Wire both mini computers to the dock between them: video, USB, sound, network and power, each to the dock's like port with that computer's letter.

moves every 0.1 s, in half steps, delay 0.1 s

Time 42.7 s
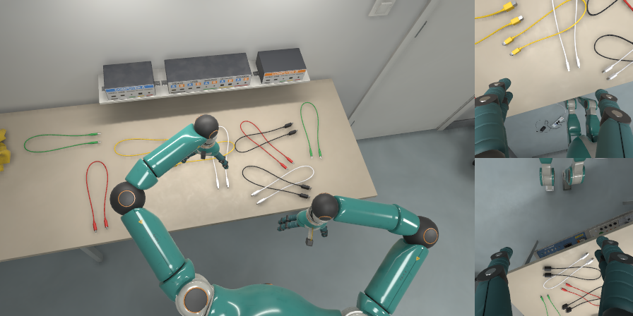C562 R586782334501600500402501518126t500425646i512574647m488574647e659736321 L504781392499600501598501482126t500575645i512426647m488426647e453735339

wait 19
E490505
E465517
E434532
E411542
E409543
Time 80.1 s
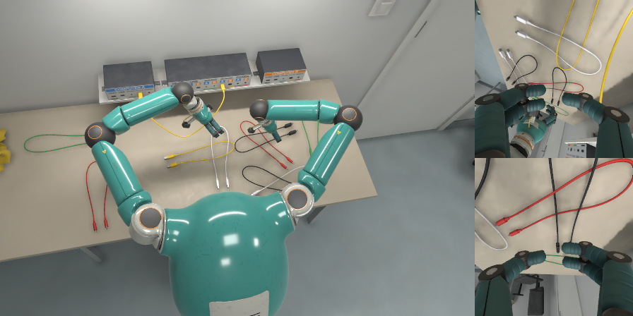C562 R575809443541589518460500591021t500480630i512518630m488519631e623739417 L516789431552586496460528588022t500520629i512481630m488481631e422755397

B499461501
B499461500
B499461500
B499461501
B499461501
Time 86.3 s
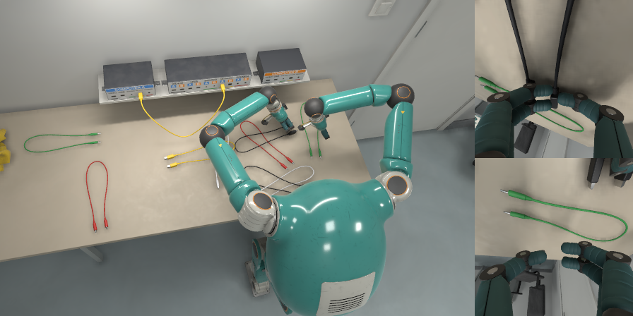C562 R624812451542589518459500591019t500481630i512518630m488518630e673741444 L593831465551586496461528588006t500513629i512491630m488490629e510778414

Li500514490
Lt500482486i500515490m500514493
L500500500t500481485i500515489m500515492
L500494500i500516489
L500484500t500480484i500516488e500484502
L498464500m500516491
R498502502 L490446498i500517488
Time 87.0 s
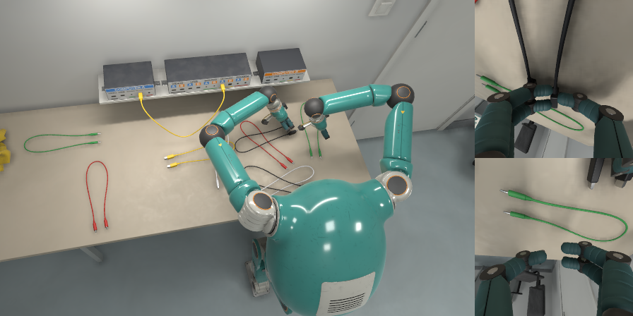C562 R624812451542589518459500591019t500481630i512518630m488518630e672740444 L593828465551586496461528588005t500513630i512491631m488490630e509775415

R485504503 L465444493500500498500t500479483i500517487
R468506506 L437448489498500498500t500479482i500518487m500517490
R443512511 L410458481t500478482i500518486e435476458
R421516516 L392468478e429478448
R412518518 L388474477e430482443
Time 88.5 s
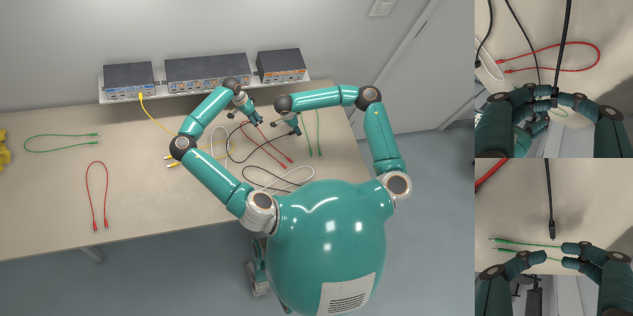C562 R597819456542589518459500591019t500481630i512518630m488518630e646748445 L556810457551586496462528588005t500512630i512491631m488490630e485766396

R495542495500498500500
R495552495
R498550498
R500540500
R500526500
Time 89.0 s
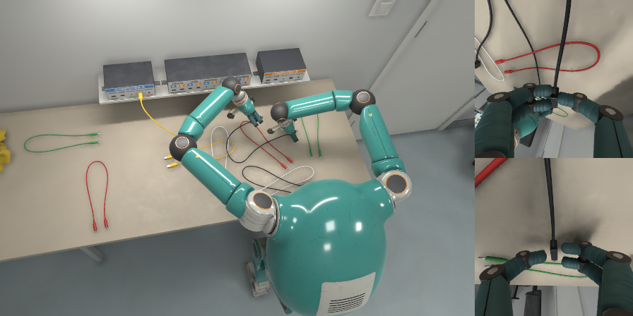C562 R596832455541589519459500591019t500481630i512518630m488518630e644755446 L556810457551586496462528588005t500512630i512491631m488490630e485766396

R500514500
R500506500
hold
Ri500501501
Ri500501502
Rt500504500i500498502m500496500
R500500498t500505499i500497501m500495500 Li500519485m500516491
R500498498t500505499i500496501m500495500
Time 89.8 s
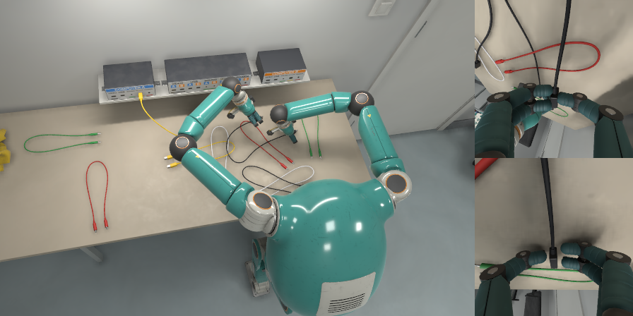C562 R596833455541589519459500591018t500482630i512517630m488517630e644756446 L556810457551586496462528588005t500512630i512491631m488490630e485766396

Rt500504500i500496501m500495500
R500498500t500503500i500496500m500495500
Rt500501500i500495500m500498500
Rt500498500i500495500m500501500
Rt500504497i500497498m500496498
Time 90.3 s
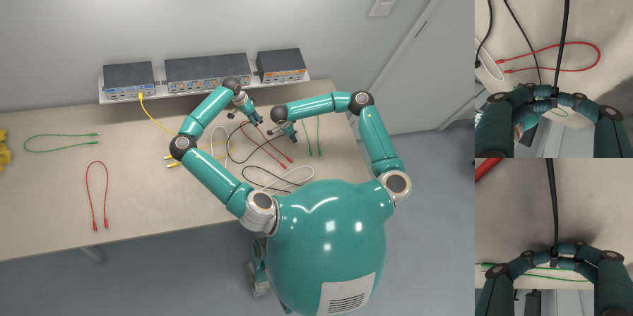C562 R596833455541589519459500591007t500487630i512511631m488511631e644756446 L556810457551586496462528588005t500512630i512491631m488490630e485766396

Rt500514490i500491493m500487492
Rt500522483i500484489m500481488
Rt500523481i500482487m500480486
Rt500524481i500481487m500480487
Ri500480487
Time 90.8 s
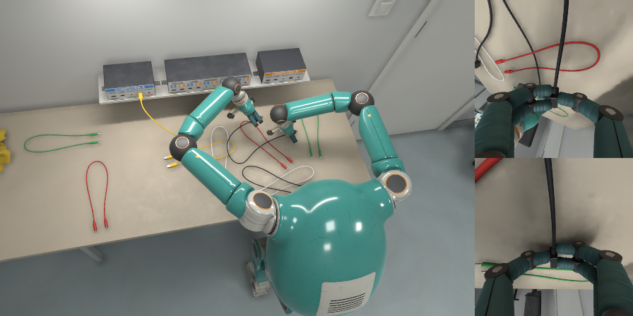C562 R596833455541589519459500591005t500488629i512510630m488510630e643756446 L556810457551586496462528588005t500512630i512491631m488490630e485766396

hold
Ri500480486m500479486
hold
Le502518502
Re498492500 Le504536503
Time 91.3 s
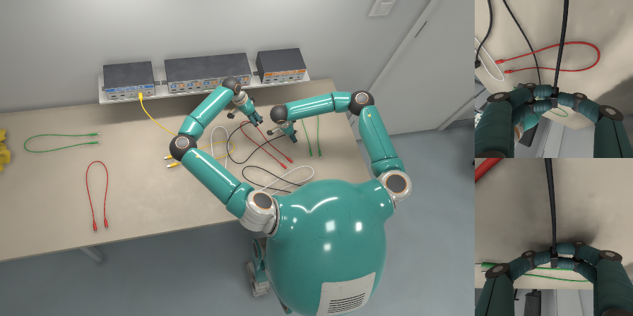C562 R596833455541589519459500591005t500489629i512511631m488511631e643756446 L556810457551586496462527588005t500512630i512491631m488490630e485766396

Le505546503
Le509548504
Le511548504
Le513548505
Le517548506
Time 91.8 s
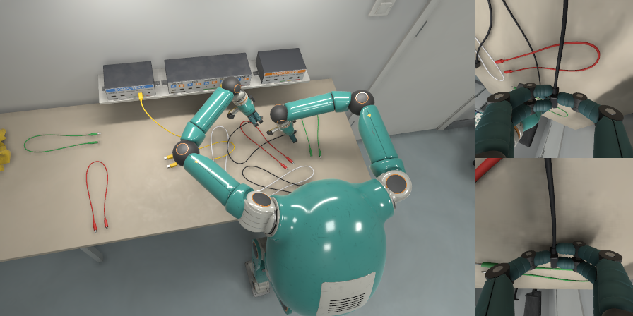C562 R596833455541589519459500591005t500489629i512511631m488511631e643755446 L556810457552586496462528588005t500512630i512491631m488490630e487778397

Le521548506
Le523548507
R500498500 L498498500502496500500e518540504
R500490500 L496490501504488499500
R500476500 L492480500507476497500
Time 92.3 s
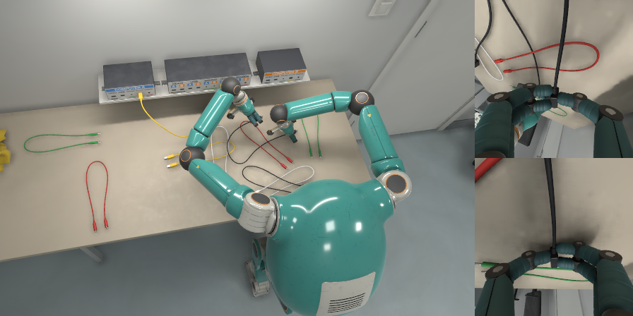C562 R596832455541589519459500591005t500489629i512511631m488511631e643755446 L555809457552585498459527587005t500512630i512491631m488490630e492790398

R500456500500500502500 L485468501509460496500i500519484m500516492
R500442500502496509500 L484456501512448490500
R500432500505488517500 L482450500513444486500
R500432500506480528500 L480450500514442482500
R498440502510472539500 L476452497513444476500
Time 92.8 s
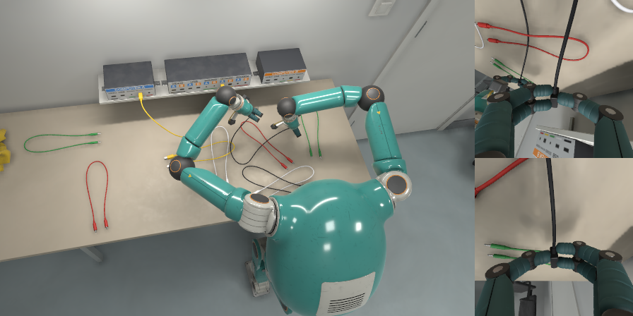C562 R595816455527593525451491587005t500489629i512511631m488511631e653745446 L550797458553578534425524561005t500512630i512491631m488490630e482790386

R498450502513466544500e601470495 L471458492512448472500
R500454502515462544500 L466464487513448468500
R500458502516462542500 L459470481514452464500
R499460504518460541500 L454474476513456458500e482544410
R497462504518458539500t500523481i500479485 L450476473512460453500e494558411
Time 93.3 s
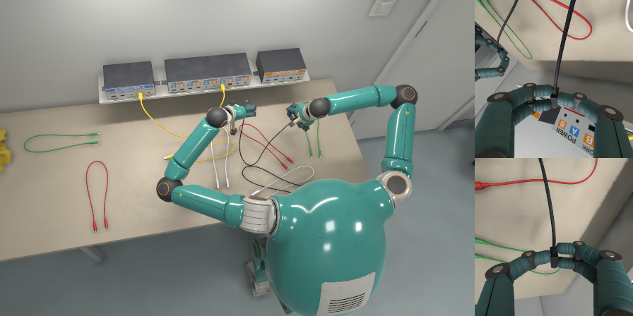C562 R594805456483591538436460566005t500489629i512511631m488511631e676741444 L542788456551557564415543530005t500512630i512491631m488490630e475794370

R497462504519458539500 L447476469511464449500t500477480i500521482m500517491e507568409
R493466503520458541500 L440478465509472447500e521576410
R484472501520460541500 L434480464509480445500
R475478501520462541500 L426482462510488441500
R467480499521464545500 L416486464510498441500
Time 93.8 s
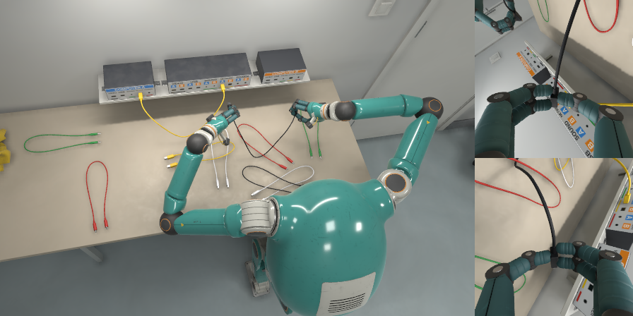C562 R590795457437568537439427530005t500489629i512511631m488511631e701747436 L525781447552524582440579514005t500512630i512491631m488490630e478812346

R463478500521466547500 L409492467506510442500
R504504501496506491500 L498498500500500500500
hold
hold
hold
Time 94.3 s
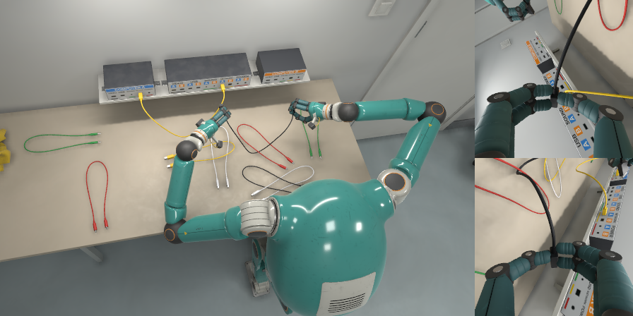C562 R588793457428560535444420521005t500489629i512511631m488511631e705750434 L520779444554516583450585516005t500512630i512491631m488490630e482818339

hold
hold
L502500502
L503498505502500500500e492490498
L506494509502500498500e485478495
L510490512503500496500e477466491
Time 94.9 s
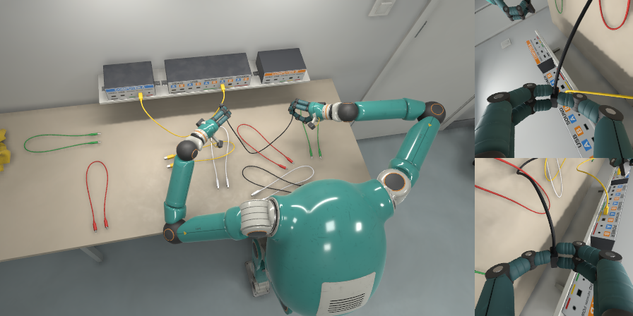C562 R588794457428560535444420522005t500489629i512511631m488511631e705750434 L520778445553515583450585516005t500512630i512491631m488490630e481818339

L514488513503498496500e472456488
L515488515503498495500e468446487
L517488516504498493500e466436487
L517492516504498493500e466428485
L519496514504498493500e469420490
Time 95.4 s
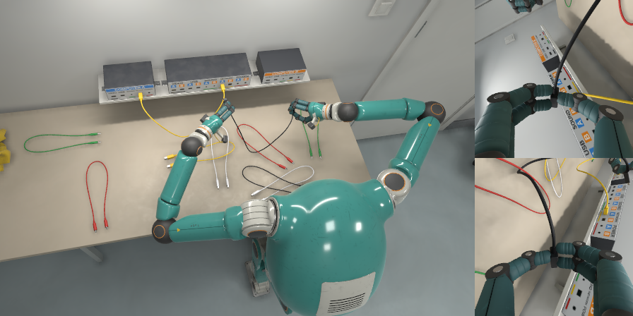C562 R588793457428560535444420522005t500489629i512511631m488511631e705750434 L524775449553510584455587518005t500512630i512491631m488490630e471801335

L518500514502498490500e471414490
L516506512502500488500e477408495
L514508509501500486500e482404500
L511510506501498486500e487404503
L508512502500498488500e494406507
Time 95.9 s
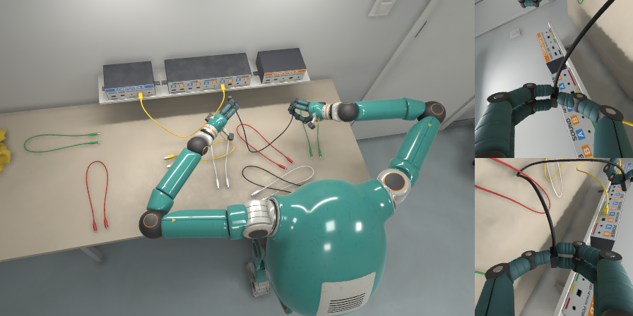C562 R588793457428560535444420522005t500489629i512511631m488511631e705750434 L529776452553502585465592519005t500512630i512491631m488490630e466775335

L502514498500498490500e498410508
L499512496500498490500e507416518
Ri500479484m500479487 L497510495502498490500e508424518
L495510493502498490500e510434519
L493508492500500492500e513444517
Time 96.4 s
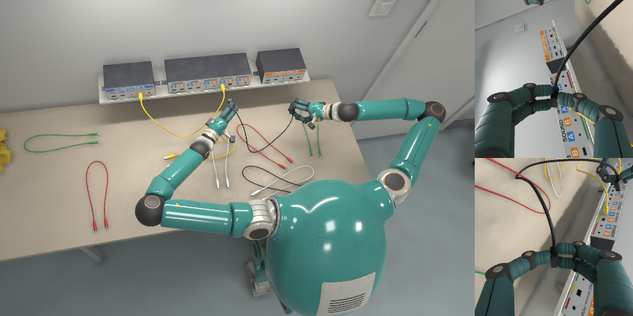C562 R588794457428560535444420522005t500489629i512511631m488511631e705750434 L528780451551497586474595519005t500512630i512491631m488490630e467753339

L493504494499500494500e511456515
L495504495501498496500e510470512
Le507480508
L498502498500500498500
Le502498502
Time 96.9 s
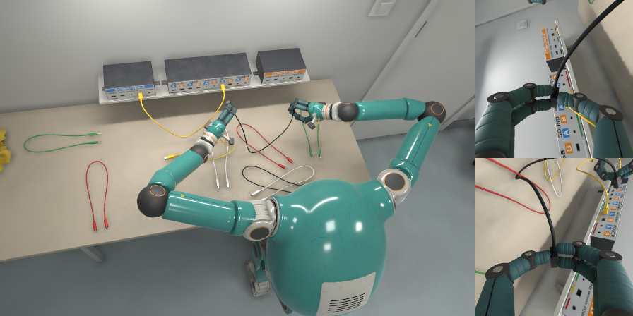C562 R588793457428560535444420522005t500489629i512511631m488511631e705750434 L527780450550495586477595519005t500512630i512491631m488490630e469746341

hold
hold
hold
R494496501503498507500 L495502493e523440525
R488492500503496513500 L487500483498502498500e549390547
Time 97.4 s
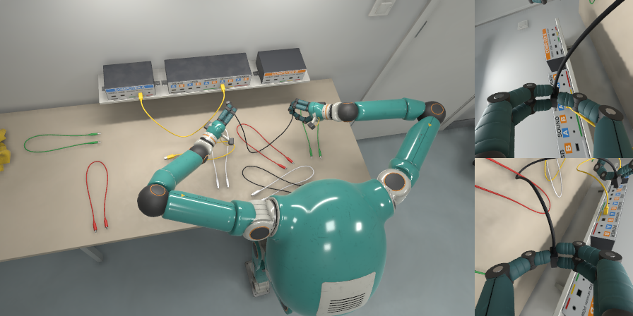C562 R587793457428560535444420521005t500489629i512511631m488511631e705750434 L527781449550494586478596519005t500512630i512491631m488490630e469745341

R482490498506494522500 L476498466497508495500e549404529
R474486497508492528500 L463498451496510491500
R466484495510490533500 L440498443495516487500
R460478496510488539500 L421496439493524482500
R460480498512488541500 L405498454492530480500t500477481i500521481e496506501
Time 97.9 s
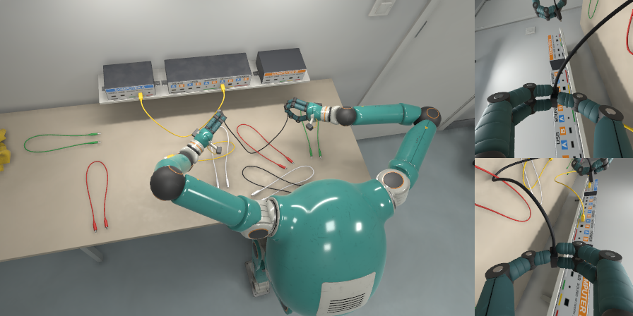C562 R579788456411534532468406511005t500489629i512511631m488511631e706763435 L514780436561493579489598517005t500512630i512491631m488490630e481723346

R460480498512488541500 L396500480490534480500e471546504
R465484503511492535500 L405504503490530481500
R473490511507494526500 L427504515493520486500
R479494514506494520500 L443500521494514491500e453602460
R483498523505496513500 L449500528495508495500e454634447
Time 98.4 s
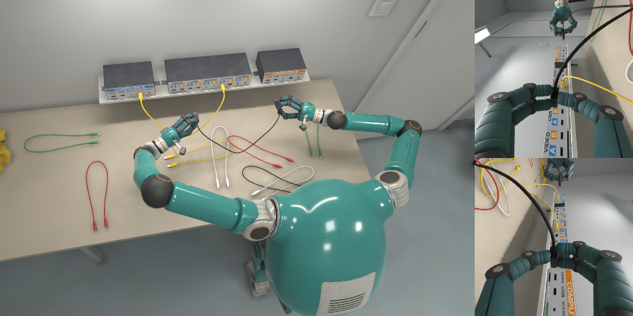C562 R570784457403504526496400502005t500489629i512511630m488511631e702786435 L492780435577490563506599509005t500512630i512491631m488490630e470742342

R486504538 L455504540497504495500e463652470
R486506546501500504500e491500506 L465510552496502497500e482632508
R487510554e481500510 L474516566
R490510555 L483516572
R493508543 L491512562
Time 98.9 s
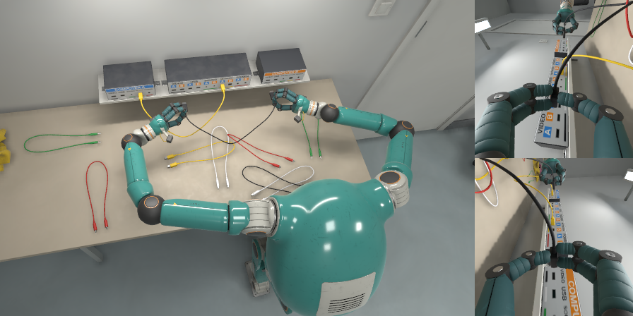C562 R567786469403500525500400500005t500489629i512511630m488511631e697788437 L483783448578489561508599506005t500512630i512491631m488490630e465771343

R494504527 L494506540
R497502514 L496502518
Rt500523482i500478483
hold
hold
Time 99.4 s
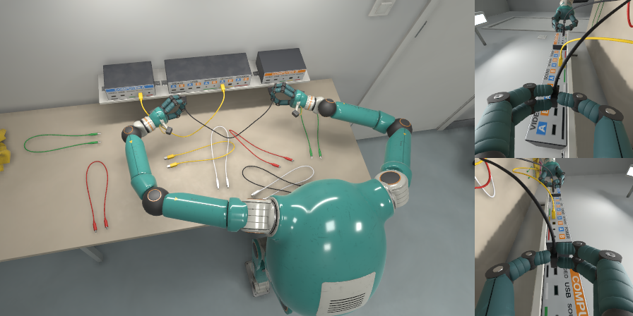C562 R566786474403500525500400500005t500489629i512511631m488511631e695786439 L482784456578490561508599506005t500512630i512491631m488490630e467779353

L500500500500500498500
R500500502 L500500502
R498500508500502502500 L498500508500498500500
R497500516501502504500 L497500516500496502500
R496500522503502505500 L495502523498496502500
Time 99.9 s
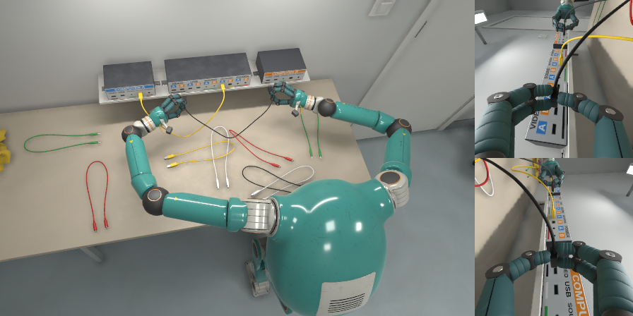C562 R565786476403499526501400500005t500488630i512511631m488510631e694788439 L482784458578490562508599506005t500512630i512491631m488490630e467779353

R495498523501500504500 L495504525498496502500
R496498522501500504500 L495502523
R496498518 L496500522500498500500
R497500516 L498500520
R497498514 L497500516
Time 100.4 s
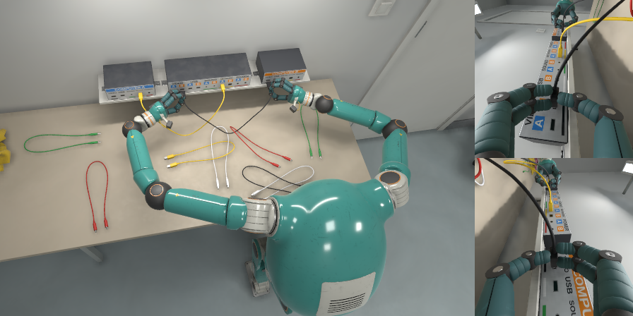C562 R564786481404496526504400499005t500489630i512511631m488511631e692789439 L481785464576491564507600506005t500512630i512491631m488490630e468781358

R500500512 L498500512
R500500512 L498500510
hold
hold
R499500514500502500500 L496500509
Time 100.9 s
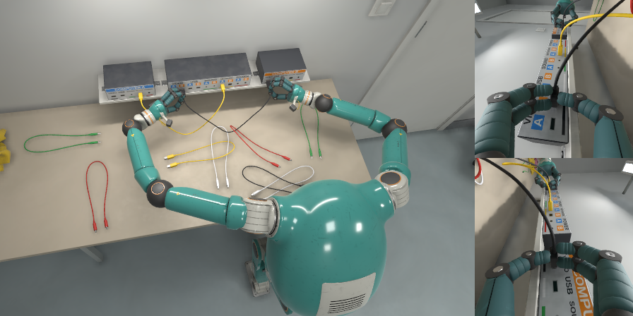C562 R564786481403496526504400499005t500488629i512511630m488510631e691789440 L481784465576491564507600506005t500512630i512491631m488490630e469782361

R498500518 L495500513
R498500520 L497502516
R500502520 L499500516
R500502520
hold
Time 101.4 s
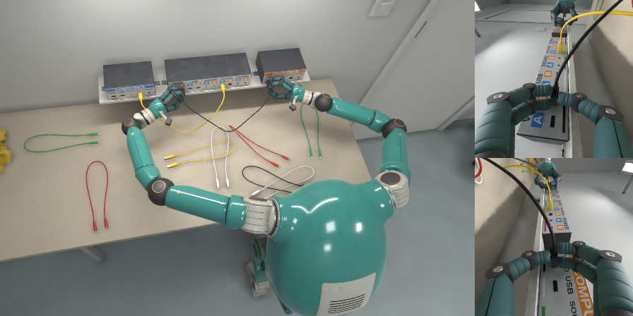C562 R564786482403495526505400499005t500488629i512511630m488511631e690789440 L480784466576491564507600505005t500513630i512490630m488490631e469782363

hold
hold
L498500510
R500500518 L497502514
R499500522 L496502518
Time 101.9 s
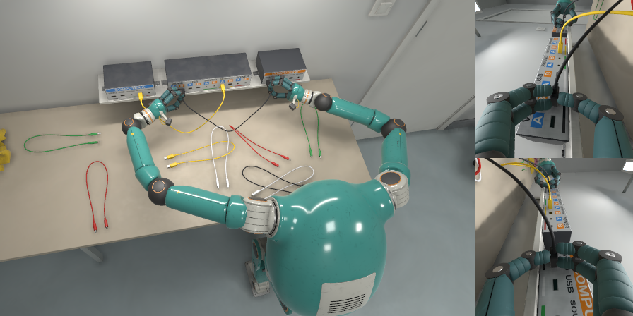C562 R564786483404495526504400499005t500488629i512511630m488510631e690788440 L480784466576491564507600506005t500513630i512490630m488490631e469782363

R499502524 L496502520
L496502520500498500500t500477480i500519487m500519486
R500502518t500523480i500480486m500479485 L498502512
R502502511 L499502506
L499500506
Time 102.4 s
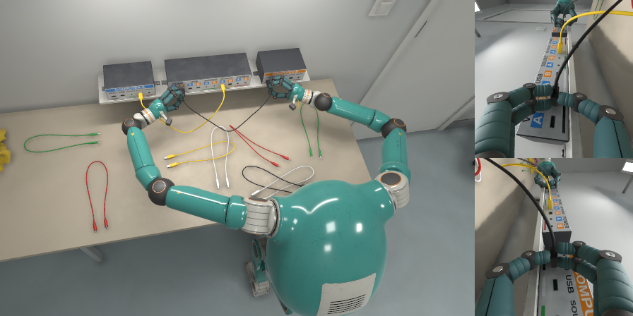C562 R564786483404495526505400499005t500488629i512511630m488510631e690789440 L480785466576491564507600506005t500513630i512490630m488490630e469782363

R502500511
hold
hold
R502502509 L499502504
R503502507 L500502502
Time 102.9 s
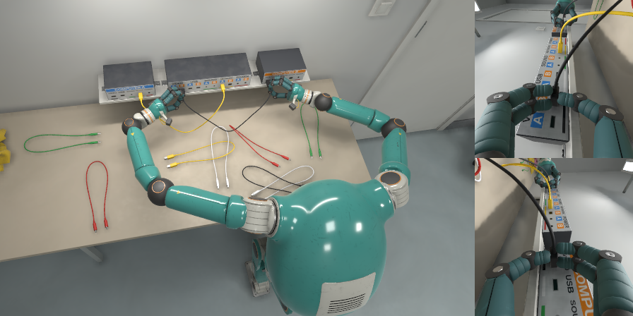C562 R564786483404495526504400499005t500488629i512511630m488510631e690789440 L480784466576491564507600506005t500513630i512490630m488490630e469782362

R503502505 L500502500
R504502503 L500500498
hold
hold
Rt500518486i500484490m500483490 Lt500481486i500515491m500515490
Rt500507496i500494497m500494497 L501502496t500493496i500506497m500506497
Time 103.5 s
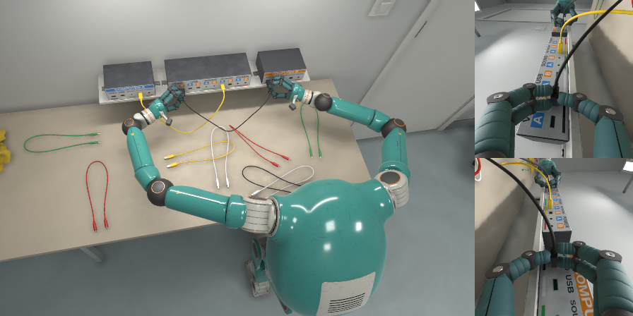C562 R564786483404495526504400499005t500488629i512511631m488510631e690789440 L480784466576491564507600506005t500513630i512490630m488490631e469782362

Rt500499500i500501500m500501500 Lt500501500i500499500m500499500
Rt500498500i500502500m500502500 L500500498t500502500i500498500m500498500
Rt500496500i500504500m500503500 Lt500504500i500496500m500497500
Rt500496500i500505500m500503500 L500500500t500504499i500495500m500496500
Rt500494500i500506500m500506499 Lt500506499i500493500m500493500
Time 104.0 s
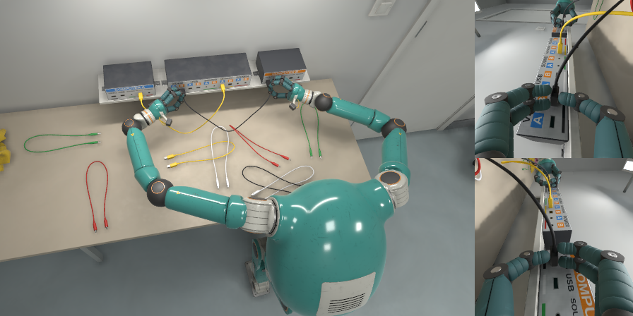C562 R564786483404496527504400499012t500485630i512514631m488514632e691789440 L480785466576491564507600506012t500516630i512487630m488487631e469782361

Lt500504499
Rm500503500 Lt500502500
Rt500499500m500501500
hold
Lt500499500
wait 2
R500500498 L500500498
R502500490 L501500494
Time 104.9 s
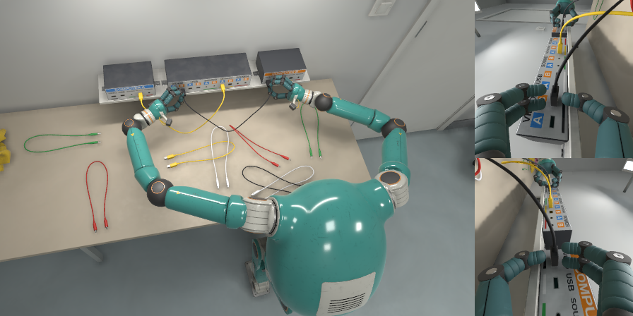C562 R564786483404496527504400499021t500480630i512518631m488519631e691789440 L480785466576491564507600506021t500519629i512482630m488482631e469782361

R506500483 L501500486
R511500468 L503500474
R517498450 L505498464
R526496436 L503498456
R536492426 L501496447
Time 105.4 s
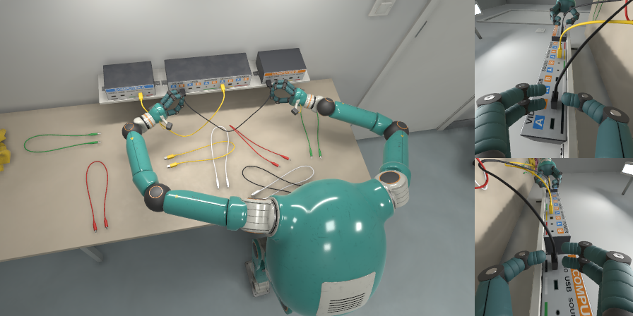C562 R567786474404496527504400499021t500480630i512518631m488519631e697792436 L481785459576491565507600506020t500519629i512482630m488482631e467779352

R543492423505496497500 L497492438
R544492427511492496500 L494490429
R535496448526486493500 L499488428500504502500
R525502470539480488500 L506486432499510506500
R517506487548474486500 L523484448500518512500
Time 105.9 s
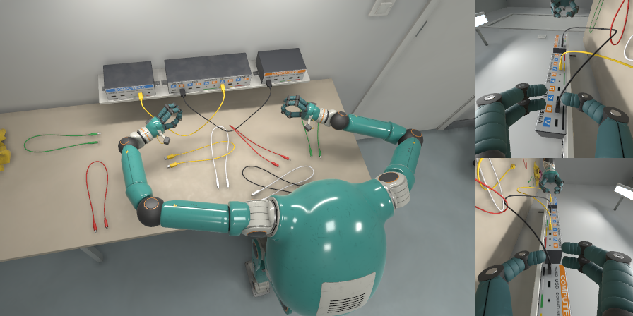C562 R577784458402496521501401489021t500480630i512518631m488519631e708790430 L480783443576491564507600506020t500519629i512482630m488482631e465768340

R513510497552470484500 L540484463498528518500
R513510499553468482500 L550484478499534522500
R515508499552468484500 L552486484503538527500
R513508499552468486500 L554490487506538530500
R513510497552466486500 L553490491508536530500
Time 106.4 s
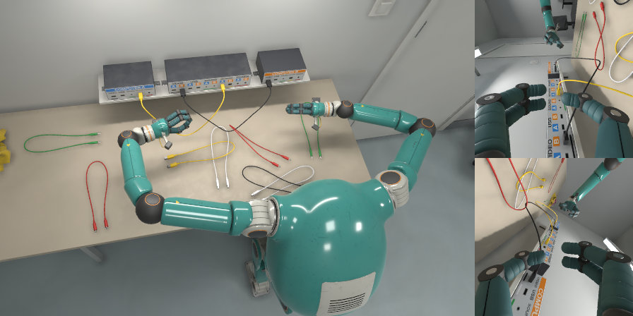C562 R581787455400507494498418443021t500480630i512518631m488519631e710773432 L491779433590507542490599506020t500519629i512482630m488482631e466759340

R513510497552464486500 L555492493512536531500
R513510497551464488500 L555496493516534530500
R513510495551462490500 L554500495518532530500
R514510493549462490500 L554502495520530531500
R514510493549460492500 L558506496524528532500
